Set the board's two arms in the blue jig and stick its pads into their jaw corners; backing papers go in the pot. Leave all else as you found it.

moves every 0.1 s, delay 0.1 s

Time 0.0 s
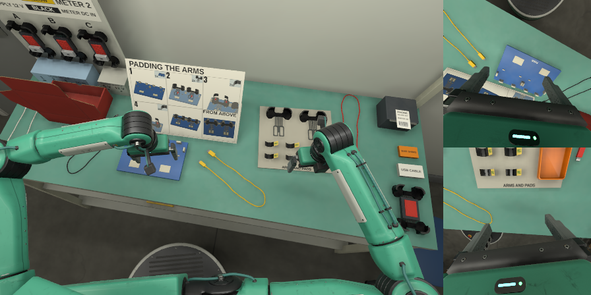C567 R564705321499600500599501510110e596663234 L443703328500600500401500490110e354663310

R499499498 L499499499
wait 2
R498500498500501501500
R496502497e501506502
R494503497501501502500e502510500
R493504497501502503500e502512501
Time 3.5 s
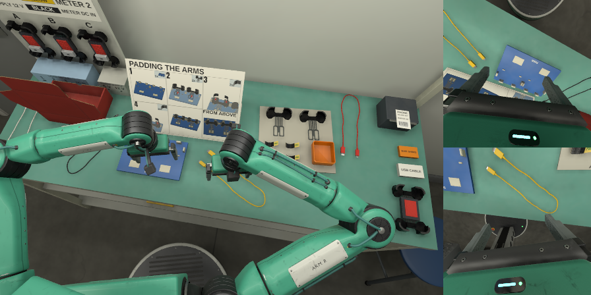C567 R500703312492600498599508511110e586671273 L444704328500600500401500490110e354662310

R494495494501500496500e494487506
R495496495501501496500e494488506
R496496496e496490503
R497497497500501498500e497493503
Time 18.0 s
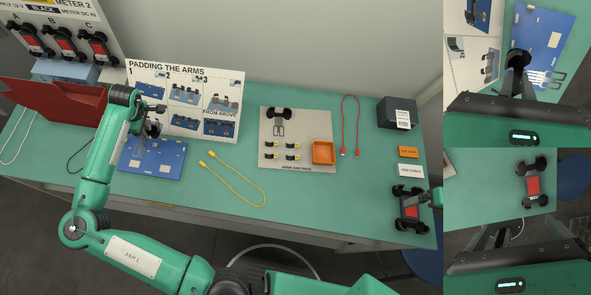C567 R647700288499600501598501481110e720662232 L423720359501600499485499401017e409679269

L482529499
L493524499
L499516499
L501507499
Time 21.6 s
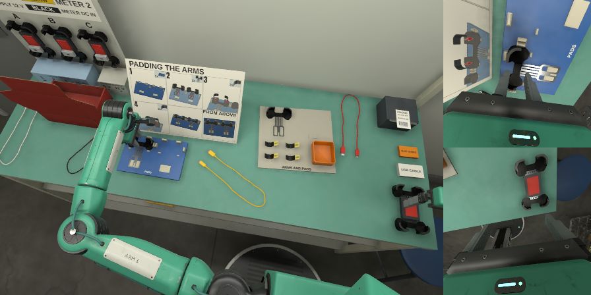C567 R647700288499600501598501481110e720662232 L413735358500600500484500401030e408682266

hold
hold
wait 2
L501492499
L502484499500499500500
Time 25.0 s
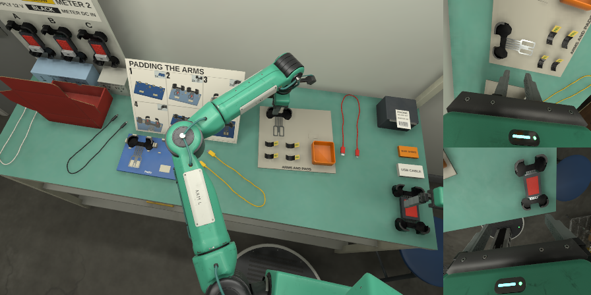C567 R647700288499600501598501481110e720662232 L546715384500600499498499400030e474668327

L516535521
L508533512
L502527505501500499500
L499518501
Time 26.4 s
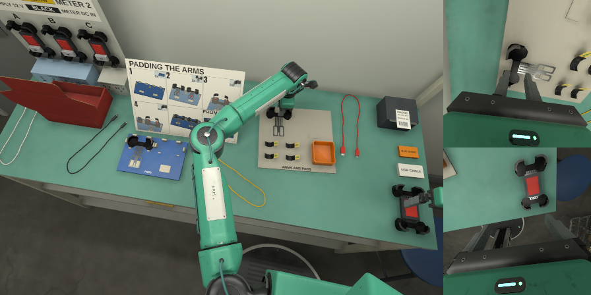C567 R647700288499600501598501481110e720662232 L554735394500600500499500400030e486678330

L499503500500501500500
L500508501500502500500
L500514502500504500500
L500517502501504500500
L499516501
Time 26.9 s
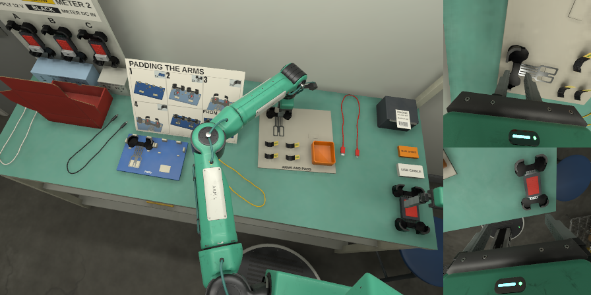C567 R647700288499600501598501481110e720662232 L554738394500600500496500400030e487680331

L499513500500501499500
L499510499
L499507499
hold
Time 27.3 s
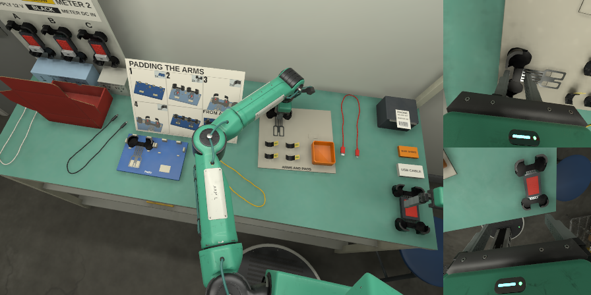C567 R647700288499600501598501481110e720662232 L554744395500600500494500400030e487683331

hold
L499500499500500500470
hold
hold
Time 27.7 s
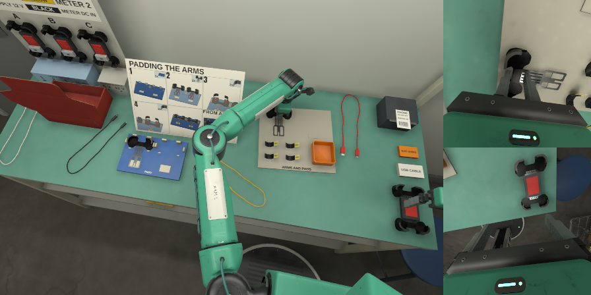C567 R647700288499600501598501481110e720662232 L554745395500600500494500400018e487684331

hold
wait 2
L500494499
L500487499
L499478499
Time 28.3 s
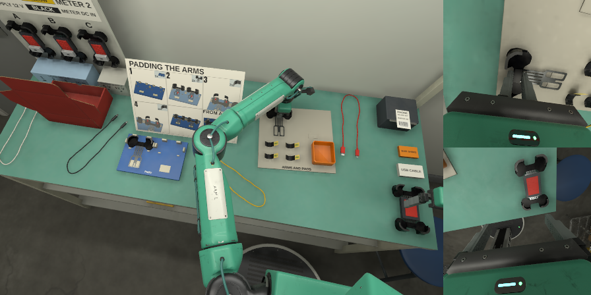C567 R647700288499600501598501481110e720662232 L554744395500600500494500400017e487683331

L498471499
L497460497500501500500
R498499500500500500460 L494452492
R495500502500498500460 L488452482500501500500
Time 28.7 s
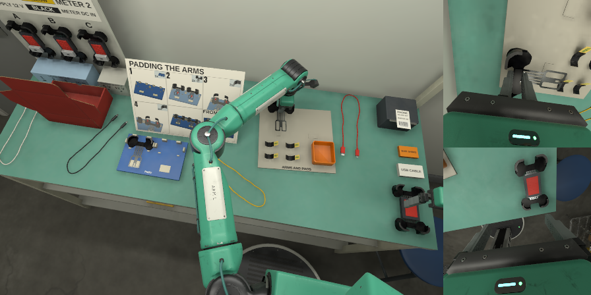C567 R647700288499600501598501481109e720662232 L554730394500600500493500400017e486678330

R490501505500495500460 L482456473500501500500
R482503511500490500460 L474462468
R475506516500486499474 L468467467499501500500e463483488
R469508520501484499500 L461473470
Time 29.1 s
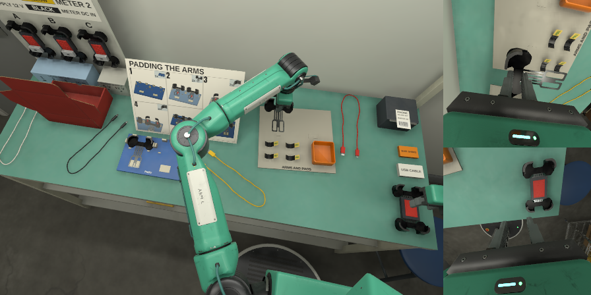C567 R642701292499600500600501492033e718661237 L546712383500600501492501400017e475669327

R466508522501482500500 L456478472499501500500
R466508522500481500500 L452484475
R466508523500481500500e479494540 L449488477499501500500
R466508522501481500500 L447493480
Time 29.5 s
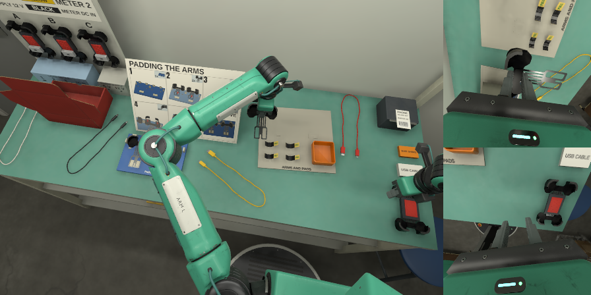C567 R628705301500600500598500518033e711659254 L528704371500600501490501400017e456665319

R466507522501481500500 L446496482499501501500
R467508522500481500500 L445499484
R467509523500481501500 L445502486500501500500
R467509523501482501500 L446505488500502500500
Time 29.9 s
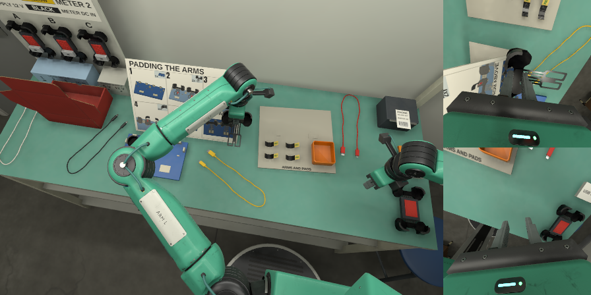C567 R614709310500600500589500545033e700658270 L505703364500600500489500401017e438667307

R467508522501482500500 L446507489e469507470
R468508521501481500500 L447509490
R468508522501481500500e470505528 L447511491500501500500
R468508522500481500500e469504526 L447514492
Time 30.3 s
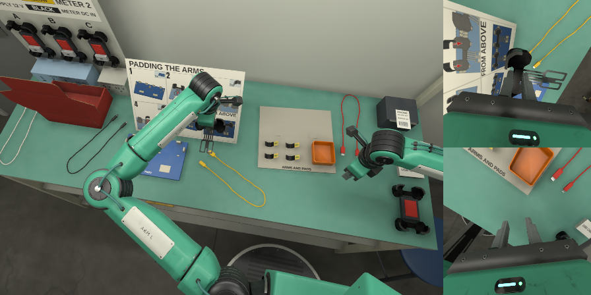C567 R599713320500600500574500568033e688660283 L482707359500600500487500401017e424671293

R468509522500481500500e468506525 L448515493
R468509522501481501500e468507523 L449518493500501501500
R468508522501482501500 L451521494
R468508522501482500500 L454525493500501500500
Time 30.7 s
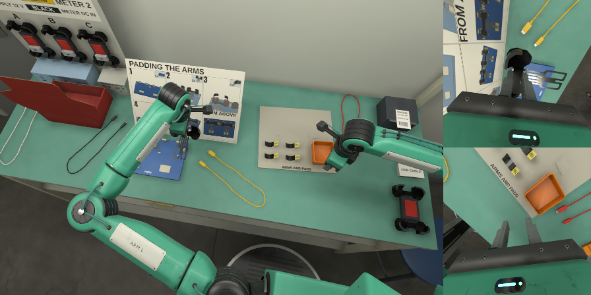C567 R585717329500600500552500585033e674662293 L460715356500600500486500401017e414676279

R468508522501481500500 L459528494500501500500
R469509521500481501500 L470531495
R470510520500482501500 L483531497
R474512518501483500500 L494525498
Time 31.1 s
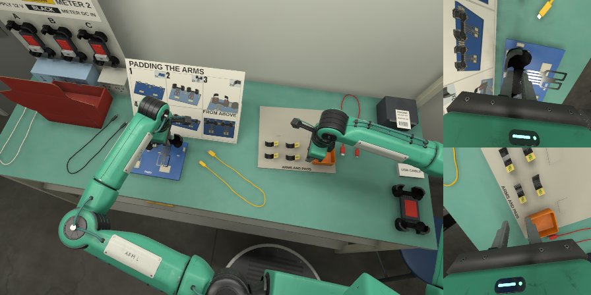C567 R571721339500600499527501596033e659666301 L444728354500600500485500401017e409680269

R479516515501484500500e472508510 L499517498
R485522510501490500500 L500508498
R491527506
R496525502
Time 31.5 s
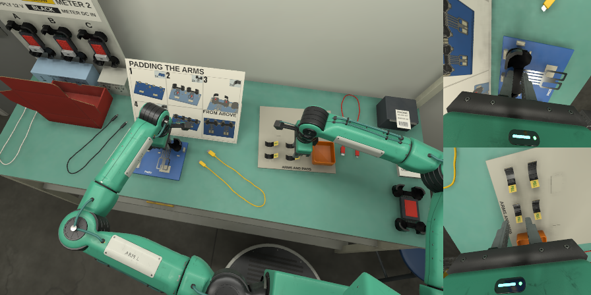C567 R562729345501600499509500600033e648670305 L443734354500600500485500401017e408681268

R500518500
R501509499
hold
L501498499
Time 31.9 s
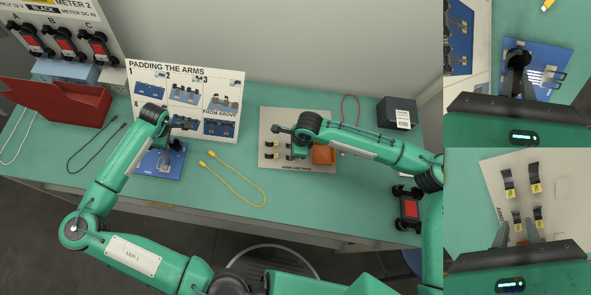C567 R562736345500600500509500600033e646675306 L443734354500600500485500401017e408681268

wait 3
R502499498 L502499499
R503499498 L503499499
hold
R502499499
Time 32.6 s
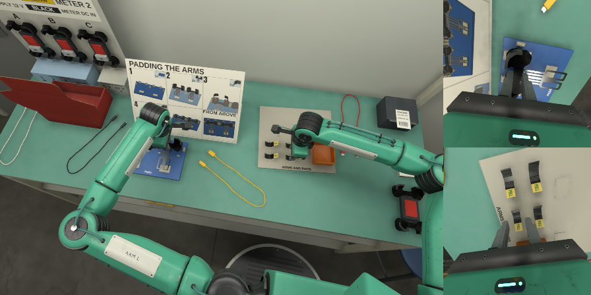C567 R562735345500600500509500600033e647675306 L444734354500600500485500401017e409681268

hold
hold
R500503498500499501500 L500503499
R499508498 L499508499
R499513498500499500500 L499511499
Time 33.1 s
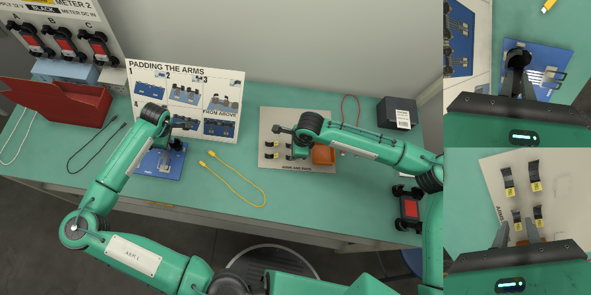C567 R562736345500600500508500600033e647675306 L444735354500600500485500401017e409681268

R499517498 L500511499
R500517498500499500500 L500511498
R501514498500499500491 L501510499
R501510498e499504500 L501508499
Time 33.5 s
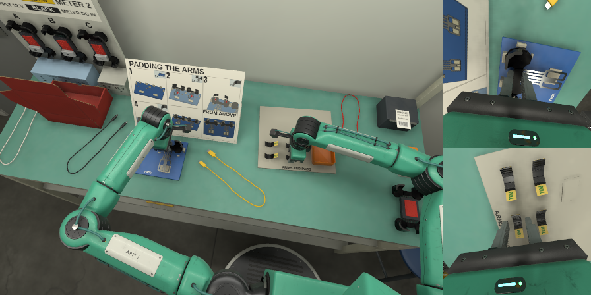C567 R562743345500600500507500600033e647679306 L443740354500600500485500401017e408682268

R501507499e499502500 L501507499
hold
hold
hold
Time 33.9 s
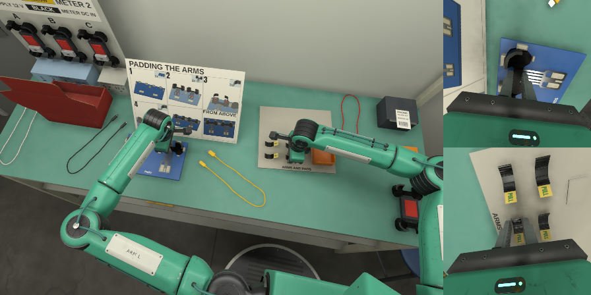C567 R562746345500600500507500600024e647680306 L443744354500600500485500401017e409682268

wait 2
R500500499 L500499499500500500509
R500500499500500500497 L500499499500500500513
R501500499
R501500499500500500497
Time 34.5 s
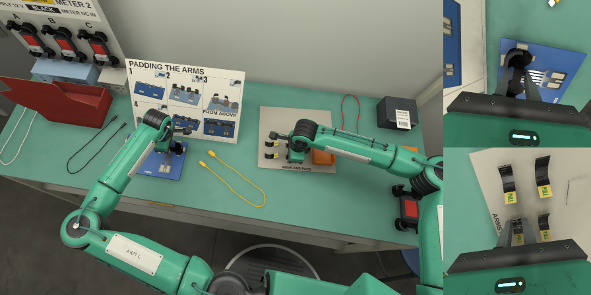C567 R562746345500600499507501600021e646680306 L443744354500600500485500401030e409682268

hold
R501500499500500500497
hold
L501498499
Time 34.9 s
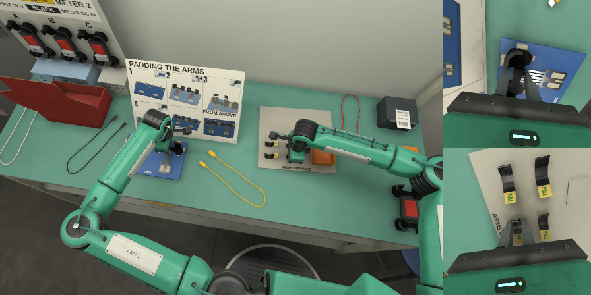C567 R562746345500600500507500600017e646680306 L443744354500600500485500401030e409682268

L501494499
L501489499
L501482499
L501477499
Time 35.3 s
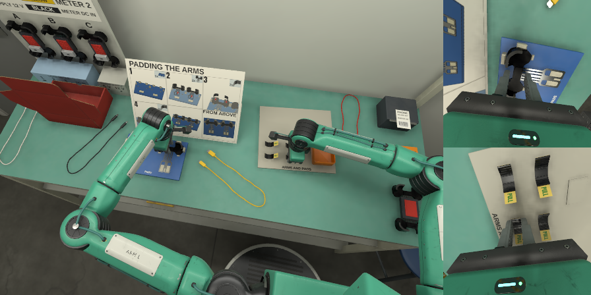C567 R562746345500600500507500600017e646680306 L443741354500600500485500401030e409682268

L501479499
L501485499
L501492499
hold
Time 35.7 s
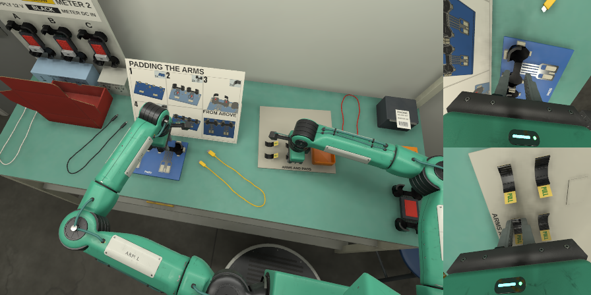C567 R562746345500600500507500600017e646680306 L443734354500600500485500401030e408681268

hold
R501495498
R501489498 L501498499
R500485499501503502500 L501492499500501499500
R500483499501506503500 L503484498500502498500
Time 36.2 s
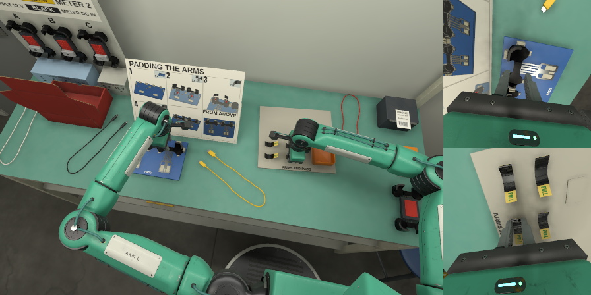C567 R562745345500600499507501600017e647680306 L444734354500600500485500401030e409681268

R500480499501510505500 L513474497499505495500
R500478499500514507500 L527469496499507493497
R503478500500516508500e513493496 L542474494499508493500e507494513
R507480500500517508500 L553483492499508493497e508492516
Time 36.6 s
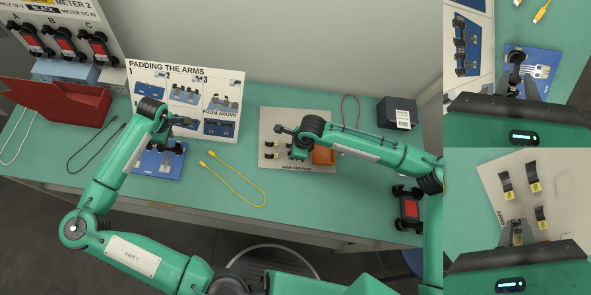C567 R561737345493600501521501598017e651677305 L449724353507600499478500402027e409680269

R513483499500517508500 L558487492499508492500
R518488498499517508500 L558488492499508492497
R521491498498517508500 L557489492500508492500
R522492498498516509500 L558490491500508491497
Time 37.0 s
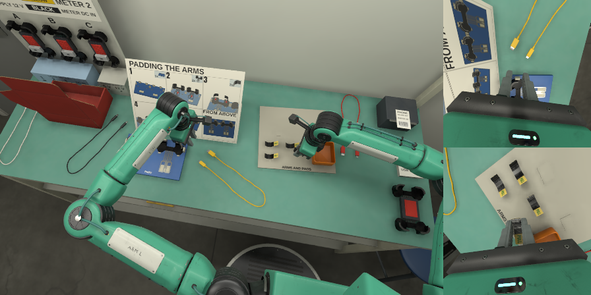C567 R566730345482598503544505590017e660676302 L472718351517599497467502406021e412678276

R523493498498516509500 L558489491500507491500
R524492498497516509500 L558489491500507492497
R524492498496516509500 L558488492501507492500e518493525
R524492499496516509500e527504483 L557489492501508491500
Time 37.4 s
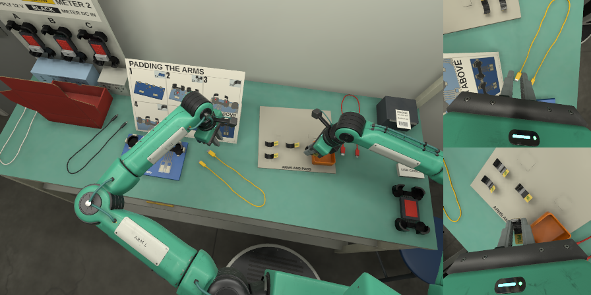C567 R575727345471595505563515576017e673678296 L496714349528596495457507410015e418677286

R524492498496516508500 L557488491501508491500
R523492498495516509500 L557489491501507491500
R523494498495515509500 L557489492502507492500
R524492499495515509500 L557488492502507492500
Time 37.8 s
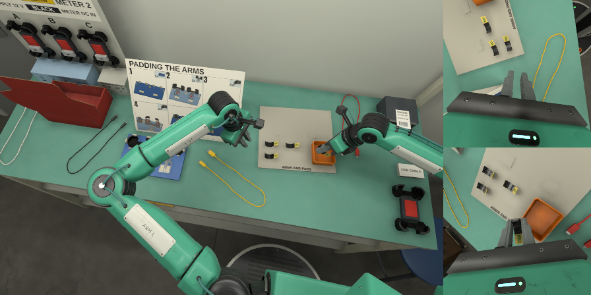C567 R585724344460591507576529558017e685680289 L520710346538592493449514415015e426673296

R524491498494515509500 L558488491502507491500
R524492498493515510500 L557489491502507491500
R523491498493515510500 L557488492502507491500
R524492498493514510500e518504480 L557488492502506491500e533499524
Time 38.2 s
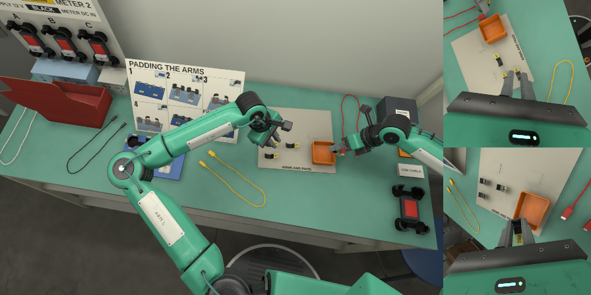C567 R595721345450586509582544537017e694683280 L545705344548587491442523422015e437673307

R524492498493514509500 L557488492503506491500e536496523
R523491498492514509500 L557488492503506491500
R523491498491513510500 L557488492503506491500
R523492498491513510500 L556489492504506491500
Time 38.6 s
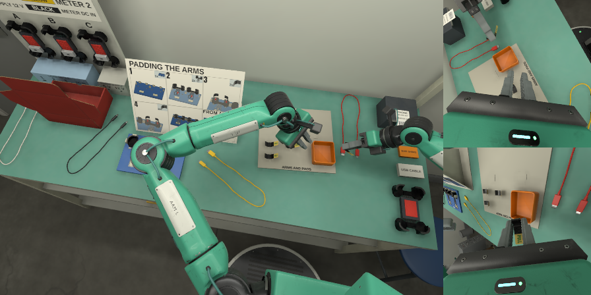C567 R605717344441580511580558514017e702685272 L569701341557581489439534429015e451672318

R522492498492512510500 L556489492504506491500
R518493498493510509500 L555490491504506491500e540500515
R513495499494507506500 L551497492503505492500
R508496499496505503500 L545505492503504494500
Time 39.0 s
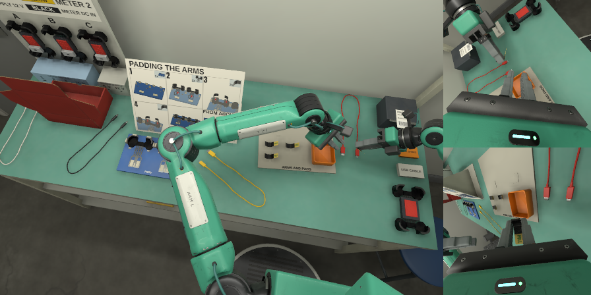C567 R614714344432572513572569493017e708687264 L593696339566574487437545436015e468673326

L537513493502502496500
R500499499 L529517493
L520516495
L513512496
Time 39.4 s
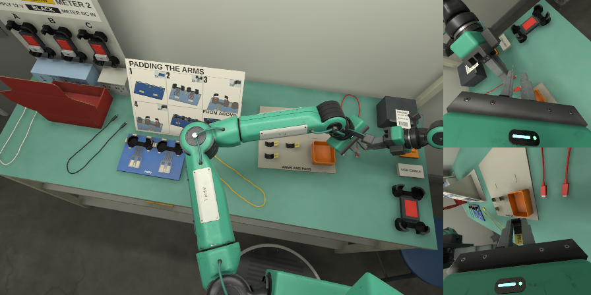C567 R616714345431571513570571487017e709688262 L610701337569571487437550440015e482675329

L506506498
hold
hold
hold
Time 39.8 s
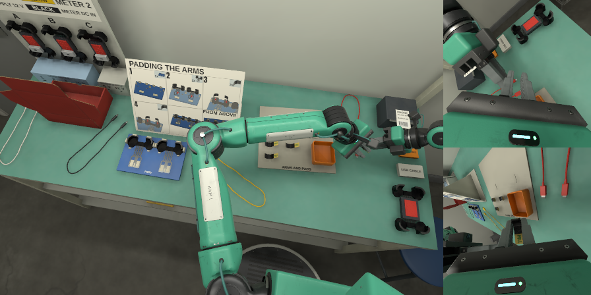C567 R616714344431571513570571487017e709688262 L614705336569571487438550440015e485677330

hold
hold
R497499499 L497499499
hold
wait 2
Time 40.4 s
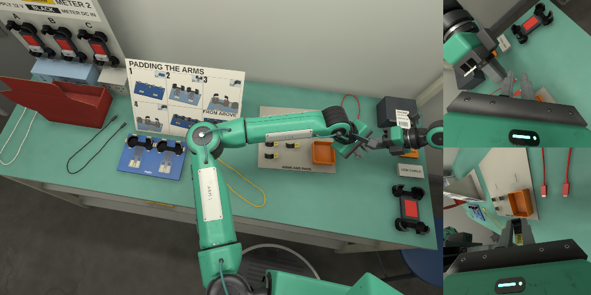C567 R616714344431571513570571487017e709688262 L614705336569571487438550440015e484677330

L502502501
L505504503500500499500
L507507504
L508508502500501499500
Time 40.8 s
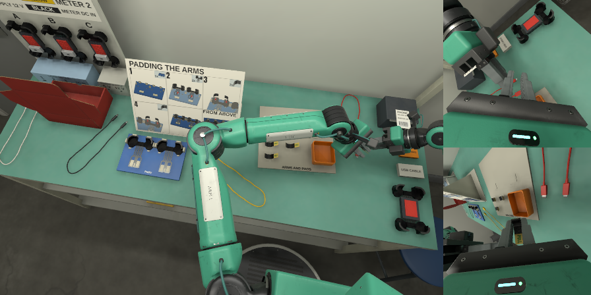C567 R616714344431571513570571487017e709688262 L615706337570570487438550440015e486678330

L508507500
L506505498
L503503498
hold
